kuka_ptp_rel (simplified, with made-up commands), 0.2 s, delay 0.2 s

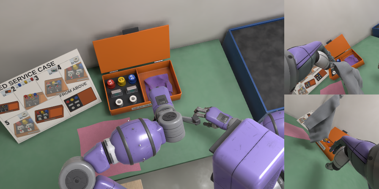R joints 74 73 -99 142 -23 -42 90, 377 -108 107, 43 28 -86, 73 45 51, 44, tips 15 17 124, 23 76 125, 6 76 125, -10 40 66. L joints 135 43 -93 134 65 -82 86, 432 63 337, 24 -3 -97, -96 13 -24, 0, tips 14 -40 124, 22 -49 125, 5 -46 124, -12 -47 122. Torso joints 494. Base. Camera 69 255 1300, 39 -13 -91, -38 -93 -3

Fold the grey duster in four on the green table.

R: PTP_REL {A1 0.10, A2 0.06, A3 -0.01, A4 -0.06, A5 -0.04, A6 0.44, A7 -0.10}
